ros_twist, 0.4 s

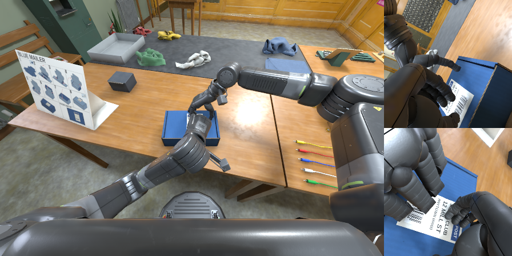R 459 -47 96, -8 -14 -99, 17 97 -15, 58, tips 15 10 124, 21 83 125, 4 82 124, -12 84 122, -27 86 109. L 370 -24 118, 41 18 -89, -83 48 -29, 17, tips 15 -31 124, 21 -63 126, 3 -62 125, -12 -63 122, -27 -65 109. Base. Head 0 53. Camera 84 -2 549, 57 0 -82, 0 -100 0

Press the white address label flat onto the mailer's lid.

right_twist: {linear: {x: 0.000, y: 0.000, z: 0.000}, angular: {x: 0.00, y: 0.00, z: 0.00}}
right_gripper: {position: 0.066}
right_thumb: {thumb_x: 0.000, thumb_y: 0.000, thumb_z: 0.000}
right_index: {index_x: 0.000, index_y: 0.000, index_z: 0.000}
right_middle: {middle_x: 0.000, middle_y: 0.003, middle_z: 0.000}
right_ring: {ring_x: 0.000, ring_y: 0.000, ring_z: 0.000}
right_little: {little_x: 0.000, little_y: 0.000, little_z: 0.000}
left_twist: {linear: {x: 0.011, y: 0.094, z: 0.018}, angular: {x: 0.00, y: 0.08, z: -0.13}}
left_gripper: {position: 0.052}
left_thumb: {thumb_x: 0.000, thumb_y: 0.048, thumb_z: 0.002}
left_index: {index_x: 0.000, index_y: -0.048, index_z: 0.001}
left_middle: {middle_x: 0.002, middle_y: -0.048, middle_z: 0.002}
left_ring: {ring_x: 0.000, ring_y: -0.046, ring_z: 0.000}
left_little: {little_x: 0.000, little_y: -0.045, little_z: 0.000}
cmd_vel: {linear: {x: 0.000, y: 0.000}, angular: {z: 0.000}}
head: {pan: 0.00, tilt: 0.00}
